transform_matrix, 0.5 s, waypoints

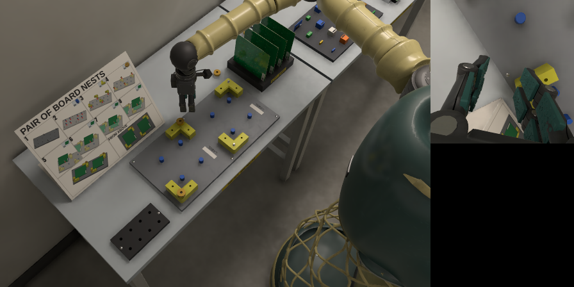R 756 -142 85, 0 0 -100, -38 92 0, 46. Base. Camera 323 640 1317, 20 -46 -86, -92 -39 0
matrix: -0.924 -0.381 0.005 0.756 -0.381 0.924 0.005 -0.142 -0.006 0.003 -1.000 0.085; gripper: 0.046
base: 0.000 0.000 0.000

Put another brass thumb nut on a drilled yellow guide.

matrix: -0.527 -0.850 0.004 0.748 -0.850 0.527 0.003 -0.304 -0.005 -0.002 -1.000 0.079
base: 0.000 0.000 0.001
